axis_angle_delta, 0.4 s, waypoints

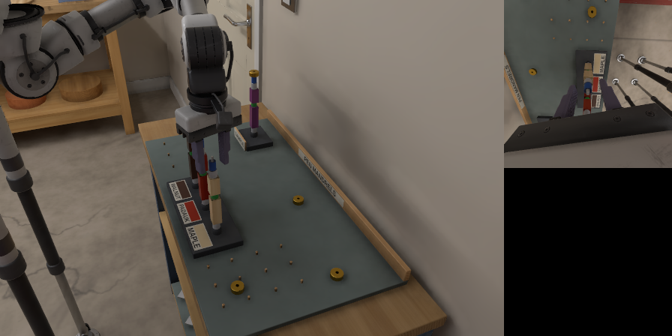R 550 -264 213, 0 0 -100, -96 -28 0, 42. Base. Camera 390 -927 685, 28 76 -58, 94 -34 0

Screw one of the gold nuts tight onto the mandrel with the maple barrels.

position: -0.2 -11.1 -9.9
